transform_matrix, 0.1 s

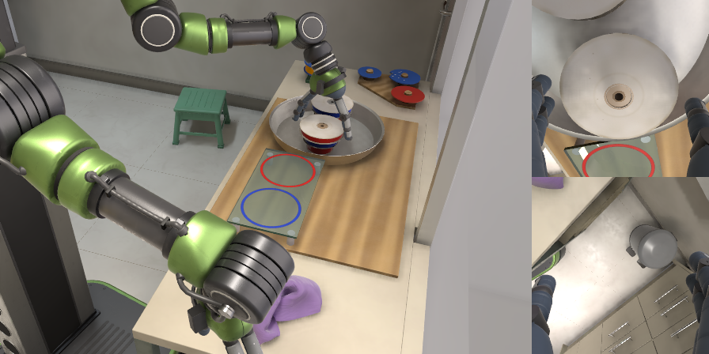R 645 -184 134, 10 -1 -100, 91 -41 9, 126, tips 0 -75 146, 12 74 147, -12 74 147. L 470 520 88, -1 0 -100, 99 -13 -1, 126, tips 0 75 146, 12 -74 147, -12 -74 147. Base. Camera 868 -524 779, -37 70 -62, 87 49 4
right matrix: 0.410 0.907 0.096 0.645 0.911 -0.412 -0.008 -0.184 0.032 0.090 -0.995 0.134; gripper: 0.126; thumb: 0.000 -0.075 0.146; index: 0.012 0.074 0.147; middle: -0.012 0.074 0.147
left matrix: 0.127 0.992 -0.006 0.470 0.992 -0.127 -0.003 0.520 -0.004 -0.005 -1.000 0.088; gripper: 0.126; thumb: 0.000 0.075 0.146; index: 0.012 -0.074 0.147; middle: -0.012 -0.074 0.147
base: 0.000 0.000 0.000

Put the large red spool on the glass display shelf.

left matrix: 0.128 0.992 -0.004 0.470 0.992 -0.128 -0.001 0.519 -0.001 -0.004 -1.000 0.078; index: 0.012 -0.074 0.146
